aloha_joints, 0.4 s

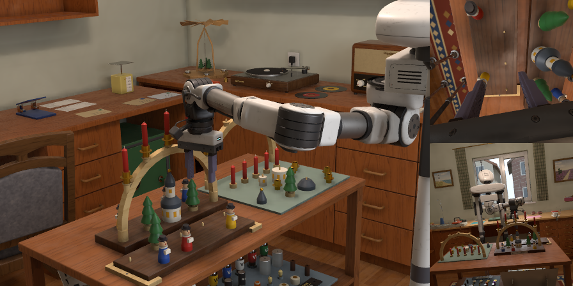R joints -78 99 85 107 81 93 61, 678 200 174, 0 2 -100, 100 0 0, 55. Torso joints 635. Base. Camera -143 1484 706, 50 -82 -28, -86 -51 -3
[-1.368, 1.732, 1.480, 1.865, 1.407, 1.616, 1.066, 0.50, 0.635, 0.000, 0.000, 0.000]

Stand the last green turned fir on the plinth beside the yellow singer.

[-1.282, 1.754, 1.464, 2.061, 1.368, 1.585, 0.784, 0.50, 0.635, 0.000, 0.000, 0.000]
